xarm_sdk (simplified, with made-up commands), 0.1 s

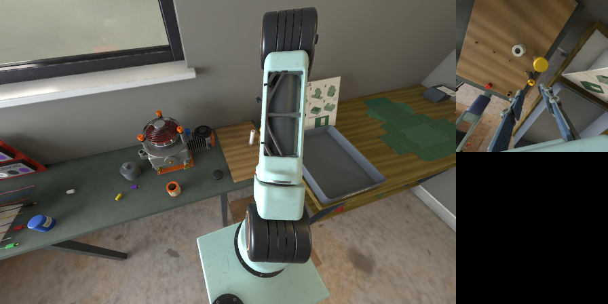R 475 -293 929, -13 -12 -98, 70 -72 0, 42. Base. Camera -10 111 1537, 57 -20 -79, -33 -94 0
arm.set_servo_cartesian([475.0, -292.9, 929.4, -179.9, 10.3, 44.2])
arm.set_gripper_position(261)
base.move(0.0, 0.0, 0.0)

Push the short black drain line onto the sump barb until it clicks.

arm.set_servo_cartesian([474.7, -293.3, 914.1, -179.9, 10.3, 44.2])
base.move(0.0, 0.2, 0.0)
